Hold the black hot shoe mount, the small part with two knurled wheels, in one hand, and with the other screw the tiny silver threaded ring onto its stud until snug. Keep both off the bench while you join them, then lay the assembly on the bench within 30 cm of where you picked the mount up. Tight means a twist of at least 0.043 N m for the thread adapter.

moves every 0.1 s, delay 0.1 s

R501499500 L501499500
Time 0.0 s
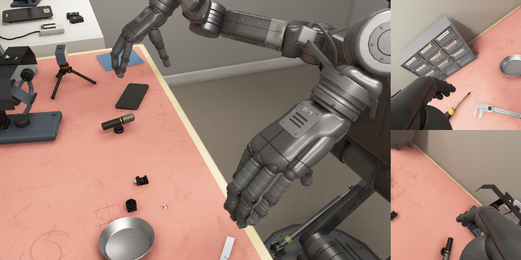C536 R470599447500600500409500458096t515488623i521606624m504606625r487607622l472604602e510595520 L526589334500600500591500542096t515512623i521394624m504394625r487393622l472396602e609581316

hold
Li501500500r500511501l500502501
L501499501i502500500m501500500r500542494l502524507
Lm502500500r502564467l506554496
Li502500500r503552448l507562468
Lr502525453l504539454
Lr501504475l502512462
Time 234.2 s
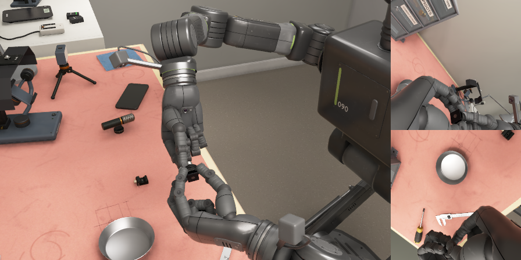C536 R497599361527521406484597517000t521546621i517552623m507545562r490543556l478542551e508584475 L500600354469478592593471524014t515469624i524442625m507438625r490457556l478458551e612631317

hold
R501499501500500500500t495496502i500501501m500498511r500497510l501497508
Rt495502499i500495498m500498509r500497507l501498506
Rt496508496i501489495m500499504r500499503l501499503
Rm500500497r500500497l501501498
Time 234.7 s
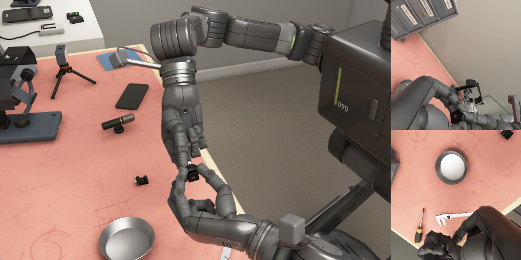C536 R497599361527521406485597517000t520546622i517552623m507543571r490540563l479539557e508584475 L500600354469478592593471524014t515469624i524442625m507438625r490457556l478458551e612631317

R502498502t497508497m500500498r500500498l500500498
Rt496499500i500498499m500500502r500500502l500500501
Rt496491503i499506502m500499504r500499503
Rt496484502i498513502r500499503l500500502
Rt496478502i498518502m500500502r500500502l500500502
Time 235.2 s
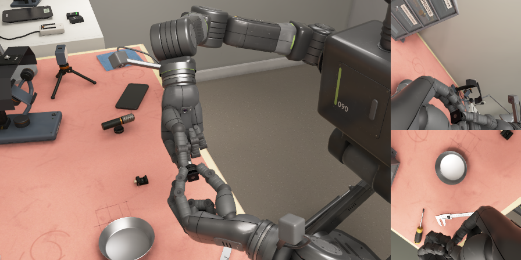C536 R497599361527521406485597517000t520545622i517553623m507543570r490540562l479540556e508584475 L500600354469478592593471524014t515469624i524442625m507438625r490457556l478458551e612631317

Rt495480501i499511501m499500502r500500502
Rt497490501r500500502l500500502
Rt499500500m500501502
Rm500501501
Rt501504500
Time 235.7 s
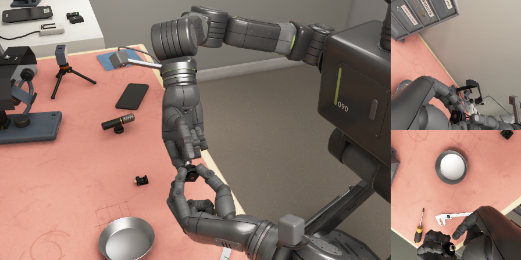C536 R497599361527521406485597517017t515524624i515569626m506543574r490540566l478540559e508584475 L500600354469478592593471525014t515469624i524442625m507438625r490457556l478458551e612631317

Rl501499501
hold
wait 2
R502498501496497513500t500499500i500501500
R502498501493494526500 L501499502500500499500
R502498502489491540500
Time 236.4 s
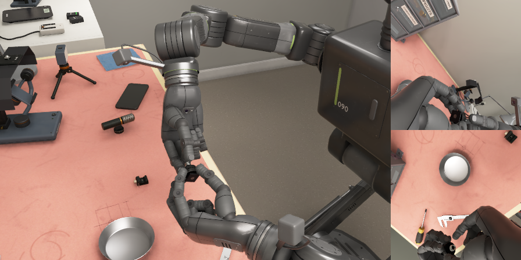C536 R498599361527521406474596514015t515526624i515569626m506544574r490540566l479539560e508584476 L500600354469478592593471525014t515469624i524442625m507438625r490457556l478458551e612631317

R500499502487490547500e498496526 L501498502500501498500
R501499502485489550500 L500499501501501497500
R501498502486489549500 L500499501501501497500
R502499502486489548500e494523515 L500500501501501496500
R502499501487490547500e491549511 L500498501501501496500
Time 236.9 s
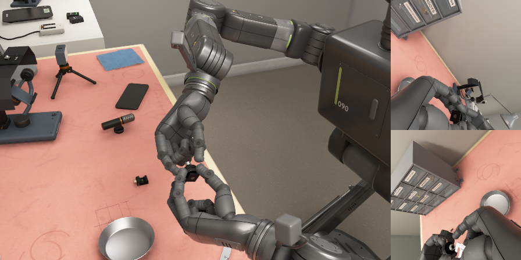C536 R498599361528521406410540483016t515526624i515570626m506544574r490540566l479539560e506585488 L500600354469478592591466523014t515469624i524442625m507438625r490457556l478458551e612630316

R501499502486490548500 L500498501501501495500
R498497502485490550500 L501498502501501495500
R499497502484489552500 L501498502501501494500
R500498502484489553500 L501499502502502494500
R499499503485490549500 L500499501502502493500
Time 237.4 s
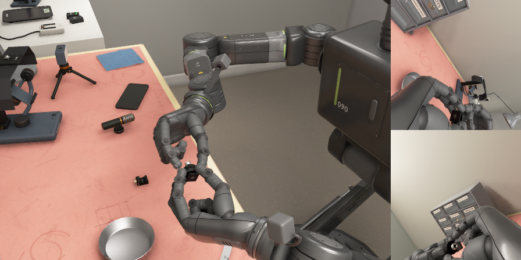C536 R499598361528521406419454465016t515526624i515570626m506544574r490540566l479539560e505615491 L500600354469479592588457520014t515469624i524442625m507438625r490457556l478458551e611627315

R498500502487492541500t500501500 L500499501502502493500
R498500502492496529500 L501498501502502492500
R498500502498501515500 L501499501502502492500
R500497502503506507500 L501498501502502492500
R502496501506511505500 L501499502502502492500
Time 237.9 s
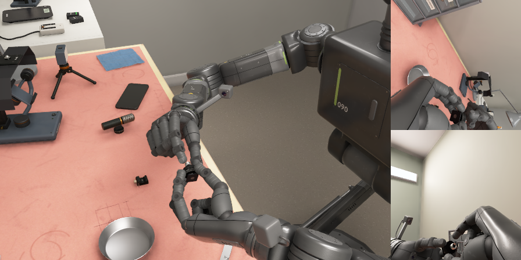C536 R499599361523525406449421467015t515527624i515570626m506544574r490540566l479539560e508628489 L500600354469479593582445515014t515469624i524442625m507438625r490457556l478458551e610623315

R503496501508514505500e489456509 L500498502502502492500
R503496501510515506500 L500499502502502492500
R503496501510516506500 L500499501502502492500
R503497500511516506500 L500499501502502492500
R503498500511516507500 L500498501502502492500
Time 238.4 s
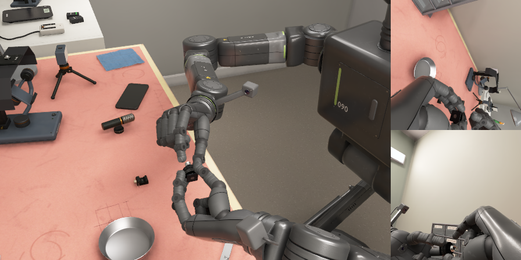C536 R499598361496541409448421467015t515527624i515570626m506544574r490540566l479539560e504606491 L499600354469480593574434510014t515469624i524442625m507438625r490457556l478458551e608620315

R503497500511515507500 L501498502502502492500t503476491i497511496m499514493
R504498500511515507500e503466485 L501499501502502492500
R504497499511516507500e505465481 L501498501502502493500
R504497499511516507500 L500499501502502493500
R504498499511516506500 L500499502502502494500
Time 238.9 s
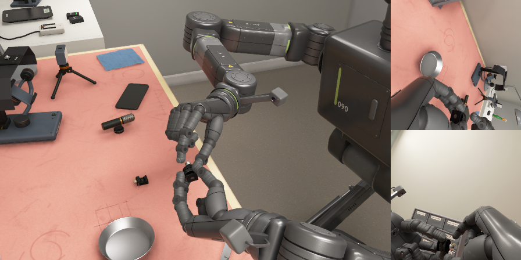C536 R499598361467554423449421466015t515527624i515570626m506544574r490540566l479539560e506589483 L499600354470480593565424505014t516469624i524442625m507439625r490457556l478458551e606617315

R504498499511515506500 L500499502502502494500
R503498499511515507500 L501499502501501495500
R503498498511516507500t500501500i500498500e512480470 L501498502501501495500
R503498498511516507500t500504499i500495499 L501498501501501496500
R503498498510515507500t500501500i500498500 L500498501501501497500
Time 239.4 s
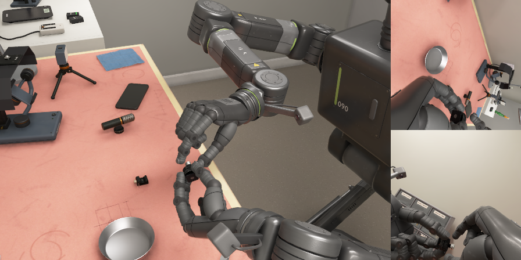C536 R499598360443561446449421465013t515528624i515568626m506544574r490540566l479539560e511579469 L499600354470480593558418501014t516469624i524442625m507439625r490457556l478458551e604615316

R503499498510515506500t500502500i500498500e515486470 L500500502500501497500e497499501
R502499499509513505500t501508498i501492498m500500498r500501498l500500498 Le498497500
R502498500507510504500t500499500i499500500m500500501r500501500l500501500 L501499502500500499500
R502498501504506503500t500505499i500495499m500500499r500500499l500500499 L501498501
Rt499497501i499503501m500500501r500500501l500500501
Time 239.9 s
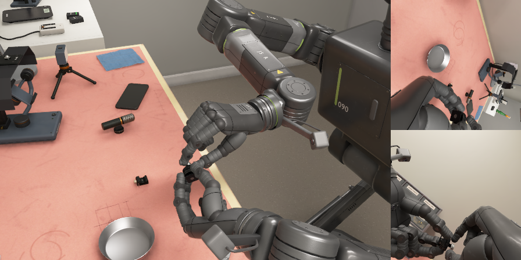C536 R500598360429562467449422464008t516531623i515564625m506544574r490540565l479539559e517574458 L499600354470480593556417500014t516469624i524442625m507439625r490457556l478458551e603614316

Rt500502500i500498500
Rt500509498i501491498m500500498r500500498l500500498
Rt500501500i500499500m500500501r500500501l500500501
R500499501t500498501i500502501m500500501l500500501
R499499501i499506502
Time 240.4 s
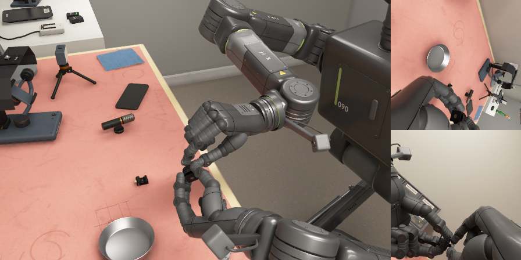C536 R500598360429562467449422465003t515535623i516561625m506544574r490540566l479539559e518574458 L499600354470480593556417500014t516469624i524442625m507439625r490457556l478458551e603614316

R498500501
Ri500501500
R500499501
hold
Rt500504500i500495500
hold
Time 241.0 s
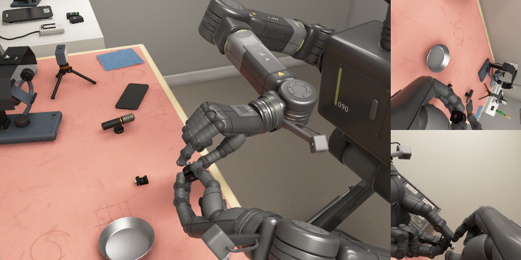C536 R499598360429562467449422465007t515532624i516564626m506544574r490540566l479539560e517574458 L499600354470480593556417500014t516469624i524442625m507439625r490457556l478458551e603614316

Rt499504500i500495500
Rt500504500i501495500
Rt500499500i501495500
Ri501494500
Rt501508498i501491497m500500499r500500499l500500499
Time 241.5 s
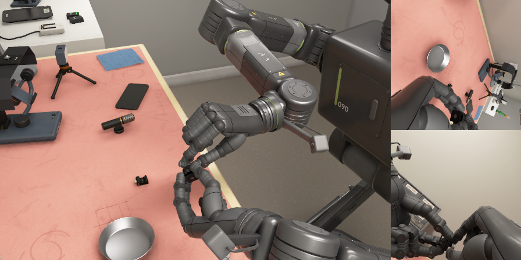C536 R499598360429562467449422465001t515535625i516557627m506544574r490540566l479539560e517574458 L499600354470480593556417500014t516469624i524442625m507439625r490457556l478458551e603614316

Rt503524491i504479490m500500497r500500497l500500497
Rt504535483i507468480l501500497
Ri507468481m500500497r500500497
Rt504532483i507467480m500500497r500500497l501501497
Rt504533482i507466479m500500497r500500497 Lt501476491i497511496
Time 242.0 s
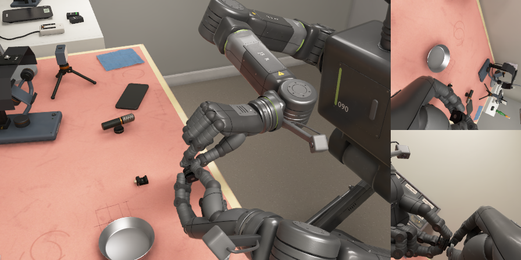C536 R499598360428562467449422465000t515538624i516554625m506544571r490540563l479539557e517574458 L499600354470480593556417500014t516469624i524442625m507439624r490457556l478458551e603614315

Rm500500497r500500497
Ri507466480m500500497r500500497l500500498
hold
Rm500500497r500501497l500500498
Rt505532483i508465479m500500497l500501498
